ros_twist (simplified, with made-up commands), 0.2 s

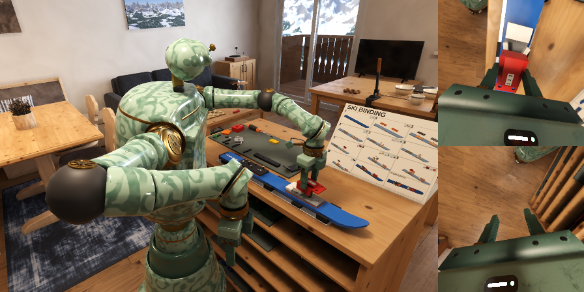R 282 -372 129, 0 0 -100, 17 98 0, 54. L 528 -19 101, 0 0 -100, 72 69 0, 49. Base. Camera 321 -848 653, -12 89 -44, 99 11 -4

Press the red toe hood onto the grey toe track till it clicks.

right_twist: {linear: {x: 0.000, y: 0.000, z: 0.000}, angular: {x: 0.00, y: 0.00, z: 0.00}}
right_gripper: {position: 0.054}
left_twist: {linear: {x: 0.001, y: 0.012, z: -0.004}, angular: {x: 0.00, y: 0.00, z: 0.00}}
left_gripper: {position: 0.039}
cmd_vel: {linear: {x: 0.000, y: 0.000}, angular: {z: 0.00}}
